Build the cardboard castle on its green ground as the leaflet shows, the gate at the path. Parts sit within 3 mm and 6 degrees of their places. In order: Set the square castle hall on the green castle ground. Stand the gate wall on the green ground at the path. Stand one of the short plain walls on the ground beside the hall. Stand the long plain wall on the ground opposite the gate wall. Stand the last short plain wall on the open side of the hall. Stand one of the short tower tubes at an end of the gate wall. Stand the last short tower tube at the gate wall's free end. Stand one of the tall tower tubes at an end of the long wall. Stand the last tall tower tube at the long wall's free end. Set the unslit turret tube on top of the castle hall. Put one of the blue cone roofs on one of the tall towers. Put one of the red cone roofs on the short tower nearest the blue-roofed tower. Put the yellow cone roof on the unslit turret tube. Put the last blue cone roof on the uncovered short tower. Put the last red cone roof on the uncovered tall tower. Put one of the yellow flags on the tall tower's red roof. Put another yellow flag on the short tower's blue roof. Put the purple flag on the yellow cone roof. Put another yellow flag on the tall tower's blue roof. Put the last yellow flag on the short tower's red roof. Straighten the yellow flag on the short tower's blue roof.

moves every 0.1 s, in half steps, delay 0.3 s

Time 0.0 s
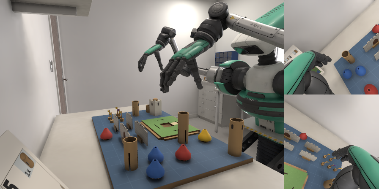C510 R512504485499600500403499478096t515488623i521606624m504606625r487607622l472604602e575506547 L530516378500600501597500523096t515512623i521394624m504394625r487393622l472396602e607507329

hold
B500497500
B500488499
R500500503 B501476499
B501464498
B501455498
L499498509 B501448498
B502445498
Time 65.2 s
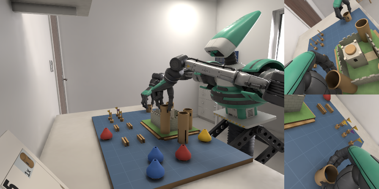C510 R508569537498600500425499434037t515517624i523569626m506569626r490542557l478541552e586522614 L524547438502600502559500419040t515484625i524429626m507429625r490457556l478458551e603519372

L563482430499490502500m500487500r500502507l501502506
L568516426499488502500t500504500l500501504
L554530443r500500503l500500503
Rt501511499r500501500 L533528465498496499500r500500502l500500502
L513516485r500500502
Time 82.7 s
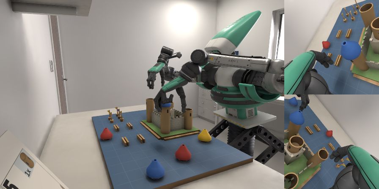C510 R520528494498600500426498433080t515499625i524594626m507594625r490540566l479539559e551518586 L528545414500600500593500463080t515501624i524406625m506406625r490459564l478461559e623508367

L515548422500540500500
L510538445499530502500r500500501
L506528467497518500500r500500501
L503514485498508499500
hold
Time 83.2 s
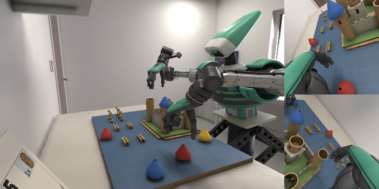C510 R520528494498600500426498433080t515499625i524594626m507594625r490540566l479539559e551518586 L533560390500600501571501429079t515500624i524406626m506406625r490460565l478461560e630516365

hold
hold
L499514502t500495500i500504500m500505500
L499528502
L502542501t500495500m500505500e501500498
L503550500499500502500t500495500i500504500m500505500
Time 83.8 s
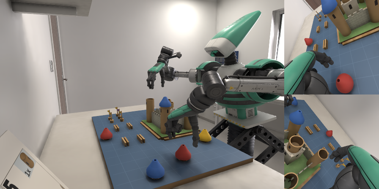C510 R520528494498600500426498433080t515499625i524594626m507594625r490540566l479539559e551518586 L534562387500600500566500425079t515500624i524406626m506406625r490460566l478461560e630517365

L500544500t500495500m500505500
L500534500t500495500i500504500m500505500
L500518500t500495500i500504500m500505500
L500506500t500496500i500504500m500505500
Lt500496500i500504500m500505500
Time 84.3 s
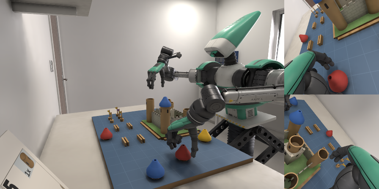C510 R520528494498600500426498433080t515499625i524594626m507594625r490540566l479539559e551518586 L534573388500600500566500425064t515493624i524413626m506414625r490460566l478461560e630518365

Lt500496500i500504500m500505500
Lt500496500i500505500m500505500
Lt500496500i500505500m500505500
Lt499501500i500505500m500499500
Lt499500500i500501500m500501500
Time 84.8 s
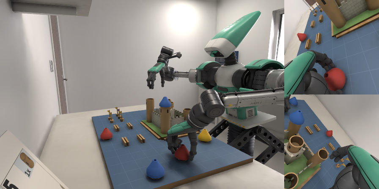C510 R520528494498600500426498433080t515499625i524594626m507594625r490540566l479539559e551518586 L533576388500600500566500425052t515487624i524418626m506421625r490460566l478461560e630518365

Lt500494499i500501499m500502499r500500499l501500499
Lt501488499i500503499m500505499r500500497l501500497
L500496500t501487499i499505500m500506499
L502482501i499506500r500500497
L502462504500502500500t501489499i499507500m500507499r500500497l501500498
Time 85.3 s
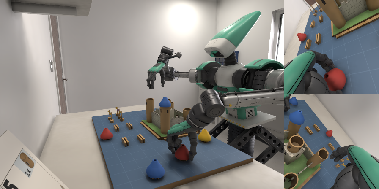C510 R520528494498600500426498433080t515499625i524594626m507594625r490540566l479539559e551518586 L533576388500600500566500425050t515487624i524422626m506423625r490460566l478461559e630518365

L506436519500504500500l501499498
L513418539500506500500i500506499r500500497l501499498
L521418562500510500500r500500497l500500498
L527428582501514498500
L531440594500516497500t501488498r500499497l500500498
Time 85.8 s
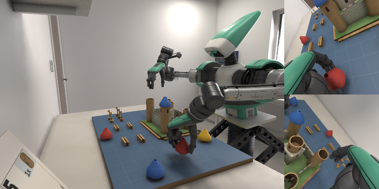C510 R520528494498600500426498433080t515499625i524594626m507594625r490540566l479539559e551518586 L534568389500600500565500424047t515485624i524422626m506424625r490460561l479461555e630517365

L532450599500516497500
L534460603501516498500e484482501
L534468606503518500500r499499499l500499499e480480503
L536472607502518501500e475480507
L536478607500518500500e467480508
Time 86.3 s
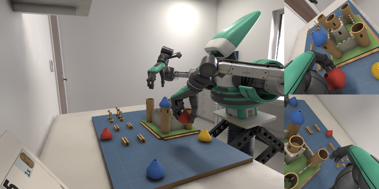C510 R520528494498600500426498433080t515499625i524594626m507594625r490540566l479539559e551518586 L541550411500600499556499417047t516485624i524423625m506424625r491459558l479460553e630514365

L535486602501518498500i499506499r500499499l500499499e463478510
L530496591501516498500e463480510
L520510561503510500500
L511520530
L504520508
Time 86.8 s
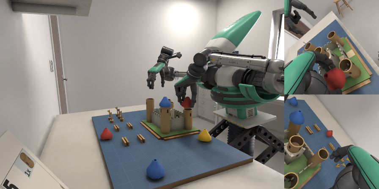C510 R520528494498600500426498433080t515499625i524594626m507594625r490540566l479539559e551518586 L550543440500600499541499409047t516485624i524423625m506424625r490458557l478459552e622508367

L500510500500500500500
L500502500
hold
hold
hold
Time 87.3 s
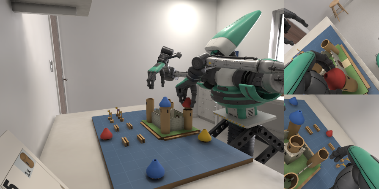C510 R520528494498600500426498433080t515499625i524594626m507594625r490540566l479539559e551518586 L553546448501600500537500407047t516485624i524423625m506424625r490458556l478458551e619508368

L501502498501500506500t501489499i499505499r500499500
L501506498500500510500t501491500i500504500m500505499
L502506501t501493500i500503500m500504499
L500506500t500494500r500500501l500500501
L500508500t500494499m500503499r500501502
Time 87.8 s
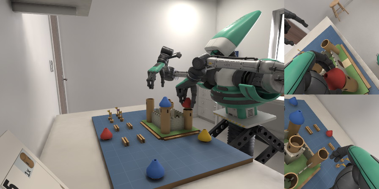C510 R520528494498600500426498433080t515499625i524594626m507594625r490540566l479539559e551518586 L553547448498600500537501407047t516485624i524423625m506424625r490457556l478458551e619508367

L502512501t500494499i499502500l501501502
L502512501t500495499r500501502l501501502
L502510501r500501502l501501502
L502506501
Lm500502500r500500501l500500501
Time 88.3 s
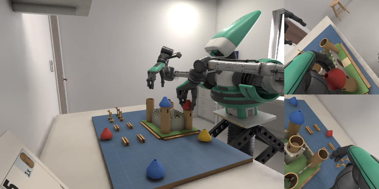C510 R520528494498600500426498433080t515499625i524594626m507594625r490540566l479539559e551518586 L553549449497600500537501407048t516486624i524422626m506424625r490458558l478459552e620509367

Li500502500r500500501l500500501
hold
Lt500497500i500501500
Lt500499500m500501500
L500498500t500501500i500499500m500499500r500500499l500500499
Lt500501500
R501498498 L500494500t500502500i500498500m500498500
R508488489 L500476500t500503500i500497500m500497500
R516478475 L500456497t500506500i500494500m500493500r500500501l500500501
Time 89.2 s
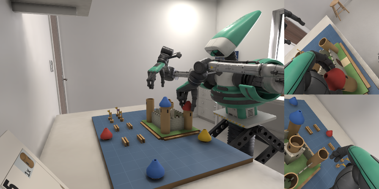C510 R520528494498600500426498433080t515499625i524594626m507594625r490540566l479539559e551518586 L553550449497600500537501407050t516487624i523422626m506423626r490459560l478460555e620510367

R533486445 L493430483500494500500t500510500i500489500m500488500r500500502l500500502
R548500416 L481414464500484500500t500511500i500488500m500487500r500500503e506474505
R558514399 L464430434501472498500t500507500r499500503l500500502
R561520396e468482411 L448460405503460500500
R561522396 L441492391503454500500r500500502l500500502
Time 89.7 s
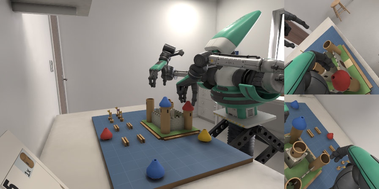C510 R524525488498600499425498433080t515499625i524594626m507594625r490540566l479539559e548516580 L552541447496600500538501408063t516493624i524415626m506415626r490459560l478460555e620508367

R561522396498500499500 L439512389501454498500r500500502
R562524397 L440524392501454498500
R561528399 L441532393498454499500l501500501e511506498
R560532400 L441536393498454499500r500501501
R559540402 L441538393500454500500
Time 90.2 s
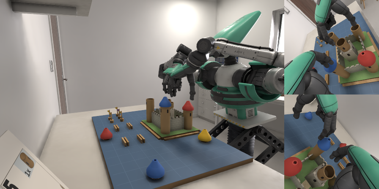C510 R540530460499600500426499433080t515499625i524594626m507594625r490540566l479539559e540512555 L539532423498600501568502427079t516500624i524406626m506406626r490459564l478460558e626508366

R555552407e517504408 L440540395500456500500r500501501l500501501
R552562411e523494418 L440540395498456499500
R543574427e524478436 L440542395498456499500
R531582446e520482455 L442548399497456500500
R518570471498502499500e510500475 L447558410497460500500
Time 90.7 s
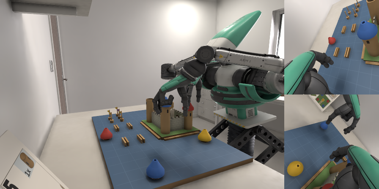C510 R556541433499600500426499433080t515499625i524594626m507594625r490540566l479539559e542511527 L524542394499600501592501461079t516500624i524406626m506406626r490460566l479460559e626510366

R507550490 L455566423497466500500
R500526500 L471562452497478500500
L486548478499490502500
L496526495499496502500
L500510500
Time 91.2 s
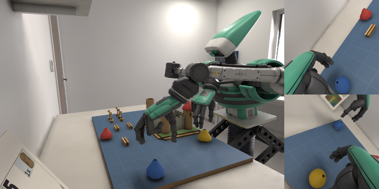C510 R564559420500600500425500434080t515499625i524594626m507594625r490540566l479539559e547510515 L510556368501600501600499498079t516500624i524406626m506406626r490460566l478461559e617511368

hold
hold
hold
hold
R500514500t500504500i500496500m500495500 L500512500t499494500i500503499m500504499
